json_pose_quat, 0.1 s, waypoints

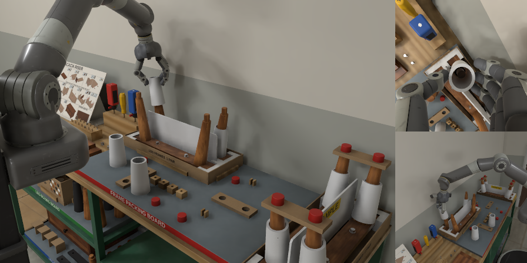R 701 410 1088, 23 8 -97, 82 -55 15, 48, tips 0 -36 176, 30 33 178, 0 35 178, -30 33 178. Base. Camera -206 -923 1515, 60 70 -39, 75 -66 0
{"arm": {"position": [0.701, 0.410, 1.088], "rotation": [0.020, 0.871, 0.476, 0.123], "gripper": 0.048, "thumb": [0.000, -0.036, 0.176], "index": [0.030, 0.033, 0.178], "middle": [0.000, 0.035, 0.178], "ring": [-0.030, 0.033, 0.178]}, "base": [0.000, 0.000, 0.000]}

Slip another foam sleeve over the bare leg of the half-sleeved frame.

{"arm": {"position": [0.702, 0.403, 1.049], "rotation": [0.010, 0.871, 0.474, 0.125], "gripper": 0.044, "thumb": [0.000, -0.034, 0.176], "index": [0.030, 0.034, 0.178], "middle": [0.000, 0.032, 0.178]}}
